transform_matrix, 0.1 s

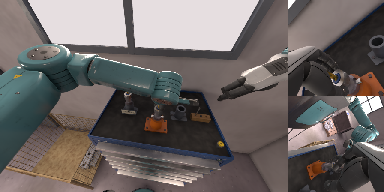R 366 -253 276, 32 15 -94, -28 96 6, 17, tips 15 25 125, 15 69 126, 7 43 74. L 428 -54 141, 0 0 -100, -100 -6 0, 35, tips 15 -21 124, 21 -71 125, 4 -71 125. Base. Camera 130 3 481, 75 3 -66, 4 -100 0
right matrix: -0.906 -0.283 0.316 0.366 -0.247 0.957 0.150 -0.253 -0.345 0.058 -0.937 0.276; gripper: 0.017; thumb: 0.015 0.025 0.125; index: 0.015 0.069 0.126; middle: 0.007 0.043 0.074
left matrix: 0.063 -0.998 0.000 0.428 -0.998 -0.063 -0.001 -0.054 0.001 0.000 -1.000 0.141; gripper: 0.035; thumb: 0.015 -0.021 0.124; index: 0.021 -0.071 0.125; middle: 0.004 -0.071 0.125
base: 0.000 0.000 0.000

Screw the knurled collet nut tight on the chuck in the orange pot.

right matrix: -0.906 -0.283 0.316 0.366 -0.247 0.957 0.149 -0.253 -0.344 0.057 -0.937 0.276; middle: 0.006 0.043 0.073
left matrix: -0.381 -0.925 -0.009 0.427 -0.925 0.381 0.001 -0.054 0.003 0.008 -1.000 0.141; gripper: 0.020; thumb: 0.016 -0.035 0.122; index: 0.020 -0.062 0.124; middle: 0.004 -0.068 0.125
